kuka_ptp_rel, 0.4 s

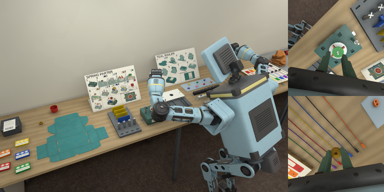R joints 131 65 -92 64 -89 97 -139, 547 -577 914, 0 0 -100, 68 74 0, 25. L joints 137 62 -85 100 100 -107 -24, 495 366 994, -1 1 -100, 90 43 0, 31. Torso joints 328. Base. Camera -563 1241 2002, 66 -48 -58, -59 -80 -1

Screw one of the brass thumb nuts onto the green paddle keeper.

R: PTP_REL {A1 8.04, A2 -1.19, A3 0.55, A4 7.53, A5 2.09, A6 8.18, A7 9.05}
R: GRIP(13.8)
L: PTP_REL {A1 1.71, A2 5.30, A3 1.02, A4 4.20, A5 1.47, A6 -1.93, A7 34.69}
L: GRIP(25.2)
SET_torso({t1 -1.3})
